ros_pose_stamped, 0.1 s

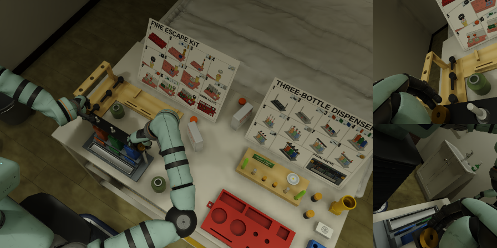R 505 -134 184, 0 0 -100, -45 89 0, 32, tips 13 17 104, 20 62 105, 6 61 105. L 506 123 184, 0 -1 -100, -81 -59 1, 33, tips 13 -17 104, 20 -62 105, 5 -62 105. Base. Camera 237 -497 1192, 38 25 -89, 54 -84 0
right_pose: {position: {x: 0.5050, y: -0.1336, z: 0.1836}, orientation: {x: 0.233, y: -0.973, z: -0.001, w: 0.000}}
right_gripper: {position: 0.0321}
right_thumb: {thumb_x: 0.0125, thumb_y: 0.0168, thumb_z: 0.1044}
right_index: {index_x: 0.0199, index_y: 0.0615, index_z: 0.1055}
right_middle: {middle_x: 0.0055, middle_y: 0.0614, middle_z: 0.1050}
left_pose: {position: {x: 0.5062, y: 0.1229, z: 0.1836}, orientation: {x: 0.891, y: -0.454, z: 0.000, w: 0.003}}
left_gripper: {position: 0.0329}
left_thumb: {thumb_x: 0.0125, thumb_y: -0.0166, thumb_z: 0.1045}
left_index: {index_x: 0.0197, index_y: -0.0620, index_z: 0.1051}
left_middle: {middle_x: 0.0051, middle_y: -0.0621, middle_z: 0.1052}
base: {forward: 0.0000, left: 0.0000, turn_left: 0.000}

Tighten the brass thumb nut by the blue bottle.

right_pose: {position: {x: 0.5048, y: -0.1330, z: 0.1840}, orientation: {x: 0.278, y: -0.961, z: 0.003, w: -0.002}}
right_thumb: {thumb_x: 0.0126, thumb_y: 0.0168, thumb_z: 0.1044}
right_index: {index_x: 0.0199, index_y: 0.0609, index_z: 0.1054}
right_middle: {middle_x: 0.0055, middle_y: 0.0613, middle_z: 0.1050}
left_pose: {position: {x: 0.5061, y: 0.1227, z: 0.1838}, orientation: {x: 0.911, y: -0.412, z: 0.001, w: -0.001}}
left_thumb: {thumb_x: 0.0126, thumb_y: -0.0167, thumb_z: 0.1045}
left_index: {index_x: 0.0197, index_y: -0.0619, index_z: 0.1051}
left_middle: {middle_x: 0.0054, middle_y: -0.0625, middle_z: 0.1052}
